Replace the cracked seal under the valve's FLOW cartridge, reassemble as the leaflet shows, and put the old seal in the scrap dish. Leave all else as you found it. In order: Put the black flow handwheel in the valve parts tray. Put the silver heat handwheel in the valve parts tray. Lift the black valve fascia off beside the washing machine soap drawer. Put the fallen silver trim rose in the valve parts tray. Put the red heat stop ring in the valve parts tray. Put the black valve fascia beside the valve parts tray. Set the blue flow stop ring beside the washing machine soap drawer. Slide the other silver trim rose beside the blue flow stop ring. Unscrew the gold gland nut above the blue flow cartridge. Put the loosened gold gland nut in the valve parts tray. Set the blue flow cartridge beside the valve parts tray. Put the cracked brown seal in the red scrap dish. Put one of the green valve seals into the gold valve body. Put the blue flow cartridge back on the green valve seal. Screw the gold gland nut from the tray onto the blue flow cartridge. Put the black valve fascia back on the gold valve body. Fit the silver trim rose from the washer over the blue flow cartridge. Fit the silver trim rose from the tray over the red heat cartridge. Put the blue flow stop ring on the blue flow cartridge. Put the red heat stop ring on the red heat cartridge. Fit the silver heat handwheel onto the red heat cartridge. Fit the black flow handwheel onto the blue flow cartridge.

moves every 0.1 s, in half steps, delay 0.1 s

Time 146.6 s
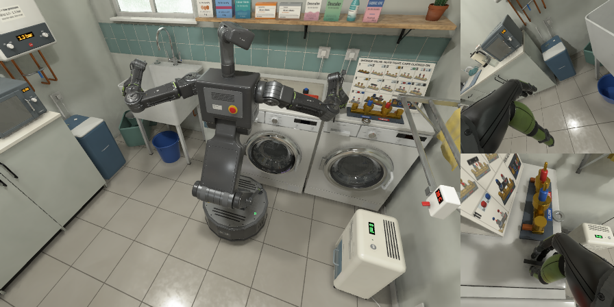C544 R668703570500590544575529440014t515532624i524562626m506561625r490539566l479538560e618665496 L332672582500600500599500489096t515512623i521394624m504394625r487393622l472396602e367645505

Rm501500500
hold
R502498500499498496500
R502496500495494489500
R502496500494492485500
R500496498496490485500
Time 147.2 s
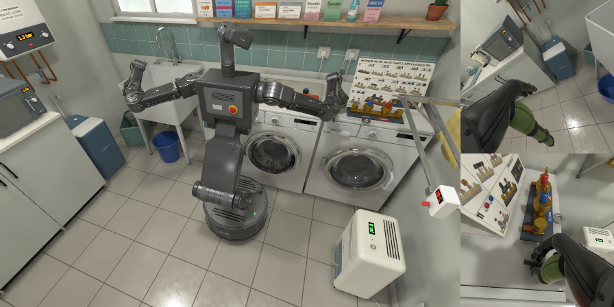C544 R669702570503591542578524442014t515532624i524562626m507561625r490540566l478539560e618665496 L332672582500600500599500489096t515512623i521394624m504394625r487393622l472396602e367645505

R500496498496490485500
R502496500494490485500
R502498500494490487500
R502496500494490485500
R502496500494490485500
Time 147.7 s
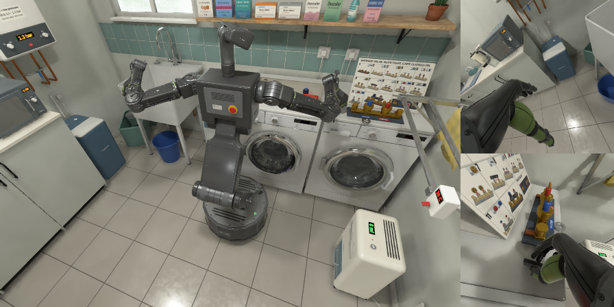C544 R669702570512592538585510449014t515532624i524562626m507561625r490540566l478539560e618664493 L332672582500600500599500489096t515512623i521394624m504394625r487393622l472396602e367645505

R500496500496490485500
R500498500497494490500
R500498500499498496500
hold
R502500502
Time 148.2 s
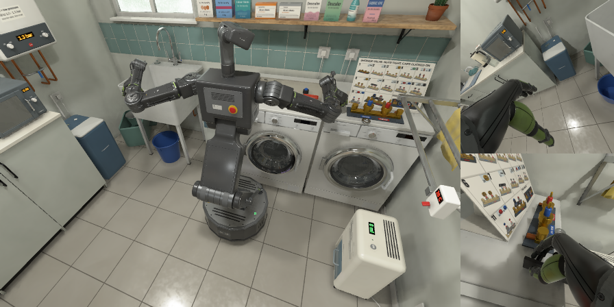C544 R670701569519592536589500454014t515532624i524562626m507561625r490540566l478539560e619663491 L332672582500600500599500489096t515512623i521394624m504394625r487393622l472396602e367645505

hold
hold
hold
R500498500t500489500i500511500m500511500
R500494500
R502478500
